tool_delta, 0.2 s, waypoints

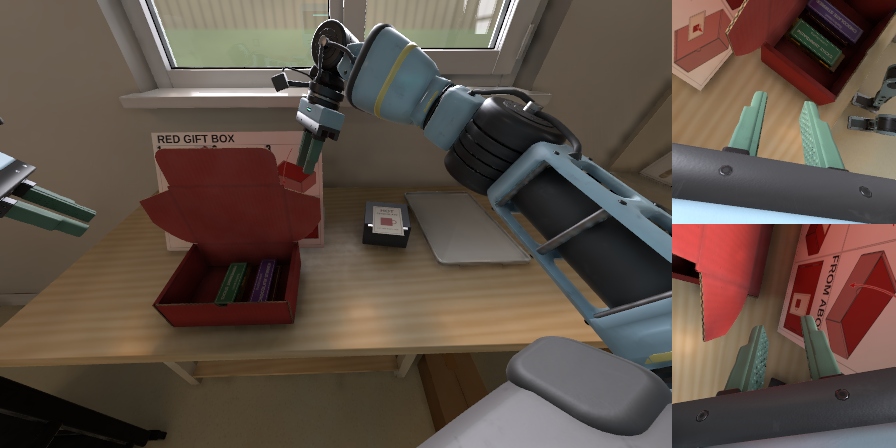R -67 207 460, -33 93 -17, -46 0 89, 31. L -411 222 281, 51 82 26, 46 0 -89, 31. Base. Head -25 39. Camera 439, 0 63 78, 100 0 0

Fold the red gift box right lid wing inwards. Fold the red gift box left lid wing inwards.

R500500500 L500500500 B500527475
